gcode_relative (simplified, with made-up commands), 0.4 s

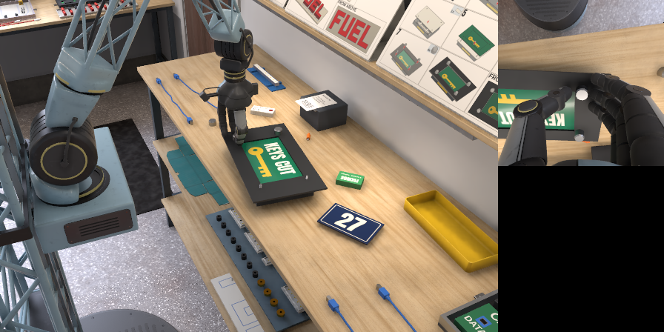R 528 207 79, 0 0 -100, 10 99 0, 32, tips 0 -29 176, 30 26 178, 0 26 178, -30 26 178. Camera 98 -1019 869, 29 77 -57, 93 -37 -2

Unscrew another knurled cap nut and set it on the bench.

G91 G1 X-1.0 Y0.8 Z-0.7 A0.2 B0.1 C-42.1 S31.7
